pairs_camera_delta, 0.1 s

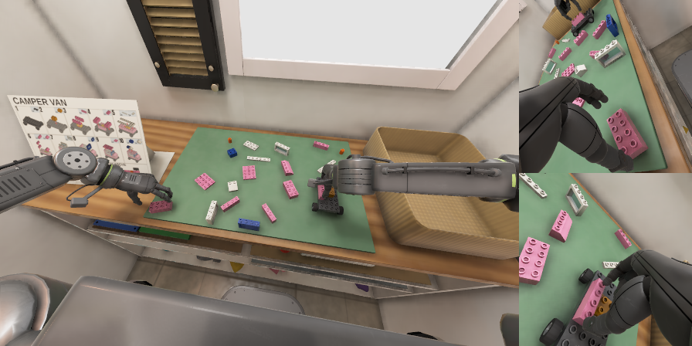R 203 42 546, 3 63 78, 16 -77 62, 32, tips 13 8 105, 13 69 106, 5 37 62, -9 34 55, -18 33 50. L -327 85 537, 0 62 78, -98 14 -11, 74, tips 13 4 104, 20 -83 105, 5 -83 105, -8 -34 56, -18 -33 50. Base. Head 8 51. Camera 537, 0 -62 -78

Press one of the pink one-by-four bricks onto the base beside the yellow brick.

R: position x=+0 y=-1 z=+2 grip=-6 thumb thumb_x=+0 thumb_y=+2 thumb_z=+0 index index_x=+0 index_y=-4 index_z=+0 middle middle_x=+0 middle_y=+0 middle_z=-1 ring ring_x=+0 ring_y=+0 ring_z=+0 little little_x=+0 little_y=+0 little_z=+0 | L: position x=+0 y=+0 z=+0 thumb thumb_x=+0 thumb_y=+0 thumb_z=+0 index index_x=+0 index_y=+0 index_z=+0 middle middle_x=+0 middle_y=+0 middle_z=+0 ring ring_x=+0 ring_y=+0 ring_z=-1 little little_x=+0 little_y=+0 little_z=+0 | base forward=+0 left=+0 turn_left=+0.0 | head pan=-0.1 tilt=+0.0
